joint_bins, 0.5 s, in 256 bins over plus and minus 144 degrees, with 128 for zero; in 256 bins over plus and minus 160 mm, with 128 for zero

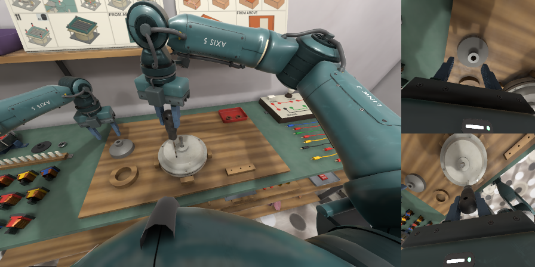R joints 102 14 -81 94 -78 100 -69, 410 3 281, 1 1 -100, -49 -87 -1, 32. L joints 87 37 -92 66 -91 86 -146, 583 274 121, 1 0 -100, 9 -100 0, 64. Torso joints 387. Base. Camera 109 -18 518, 70 -16 -70, -22 -98 0

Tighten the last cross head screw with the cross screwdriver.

128 132 129 137 129 128 80 50 128 128 128 128 128 128 128 148 126 128 128 128
